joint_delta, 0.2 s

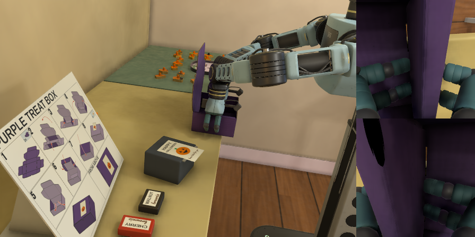R joints 62 28 -83 91 -121 96 154, 456 -134 846, 0 -23 -97, 2 97 -23, 4, tips 19 -6 106, 19 15 103, -19 15 103, -19 -5 104. L joints 81 26 -105 91 -103 80 157, 460 109 853, 1 15 -99, 2 99 15, 4, tips 19 9 108, 19 -12 108, -19 -11 108, -19 10 108. Torso joints 732. Base. Camera 408 1276 1406, 14 -91 -40, -98 -19 8

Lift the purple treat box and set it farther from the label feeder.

R499494495490500503498496t500504498i500498500m500498501r500505498 L505500503501505506500496t500494496i500508494m500509494r500492494 T499 B500500500
